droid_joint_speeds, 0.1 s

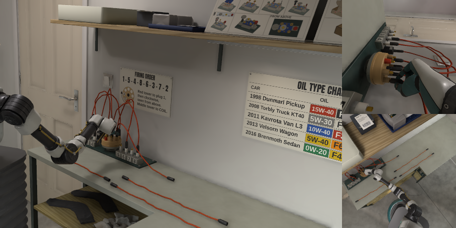R joints 39 15 76 39 -44 -84, 729 -323 927, 77 -33 -54, 50 84 21, 1, tips 12 36 123, 16 59 126, 7 45 62, -10 43 55, -22 42 51. Torso joints 316. Base. Camera -1237 -1083 1595, 95 21 -25, 24 -97 6

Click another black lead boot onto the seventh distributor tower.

[0.00, 0.00, 0.00, 0.00, 0.00, 0.00, 1.00, 0.000, 0.000, 0.000, 0.000, 0.000, 0.000, 0.000, 0.000, 0.000, 0.000, 0.000, 0.000, 0.000, 0.000, 0.000, 0.000, 0.000, 0.000, 0.00]
